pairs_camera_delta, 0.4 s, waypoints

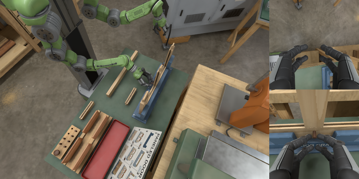R 115 -49 1027, 75 60 28, -49 79 -38, 13, tips 18 -13 147, 18 16 147, -18 10 146, -18 -9 146. L 216 -460 1105, 33 31 89, 83 36 -43, 34, tips 19 25 146, 18 -25 146, -18 -26 147, -18 25 147. Base. Camera 972, 1 -42 -91

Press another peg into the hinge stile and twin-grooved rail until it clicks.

R: position x=-9 y=-4 z=+1 grip=-2 thumb thumb_x=+0 thumb_y=+2 thumb_z=+0 index index_x=+0 index_y=+0 index_z=+0 middle middle_x=+0 middle_y=+1 middle_z=+0 ring ring_x=+0 ring_y=+0 ring_z=+1 | L: position x=+0 y=+0 z=+0 grip=-1 thumb thumb_x=+0 thumb_y=+0 thumb_z=+0 index index_x=+0 index_y=+0 index_z=+0 middle middle_x=+0 middle_y=+0 middle_z=+0 | base forward=+0 left=+0 turn_left=+0.0
